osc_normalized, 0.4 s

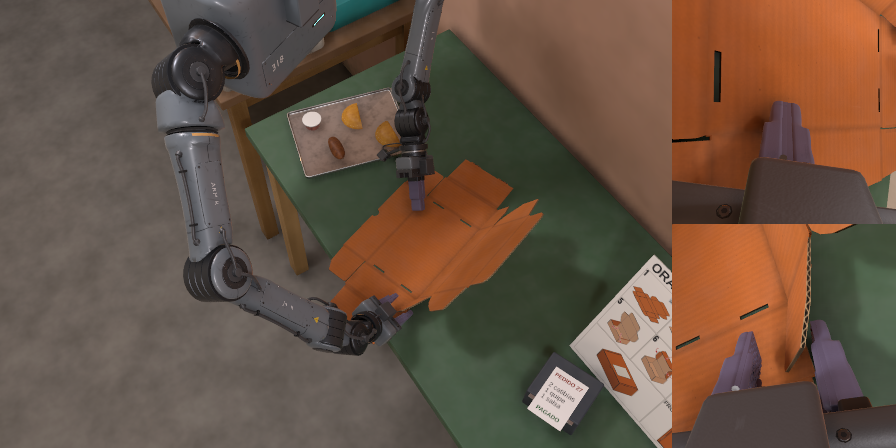R 423 -168 38, 9 79 -60, 94 -27 -21, 40. L 309 103 20, 48 -62 -62, -24 -77 59, 0. Base. Camera 823 -812 1618, -35 40 -85, 82 57 -7

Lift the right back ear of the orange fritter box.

[-0.076, -0.114, 0.122, -0.012, 0.024, 0.010, 0.31, 0.001, -0.001, 0.010, 0.000, 0.000, 0.000, 1.00, 0.000, 0.000, 0.000]
